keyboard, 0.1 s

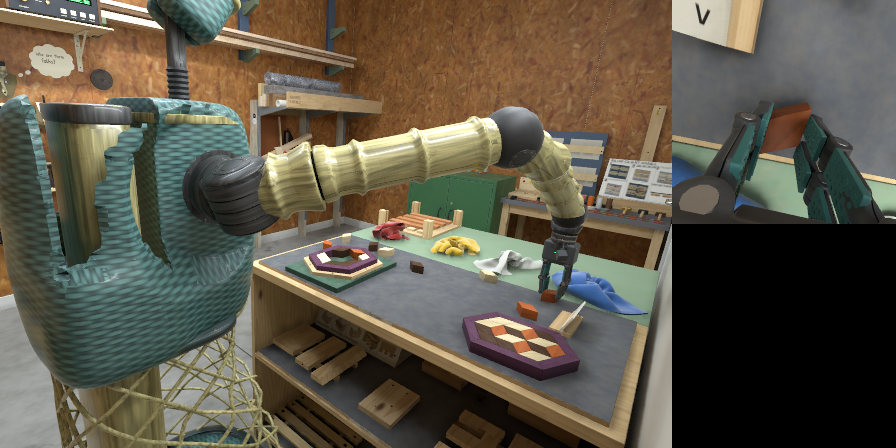R 664 454 1015, -1 100 0, -69 0 72, 34. Base. Camera 508, 1 27 96, 100 -4 0

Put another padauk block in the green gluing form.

> r13 x6
